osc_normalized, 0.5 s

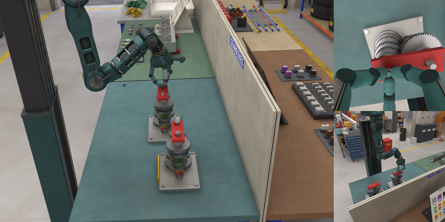R 384 85 224, 0 0 -100, -77 -64 0, 7, tips 0 -12 147, 10 5 148, -11 6 148. Base. Camera 201 -1336 914, 12 86 -50, 99 -16 -4

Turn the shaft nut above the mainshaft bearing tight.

[0.000, 0.000, 0.000, 0.000, 0.000, 0.000, 0.50, 0.000, -0.056, 0.017, 0.065, 0.040, 0.026, -0.066, 0.039, 0.024, 0.000, 0.000, 0.000]
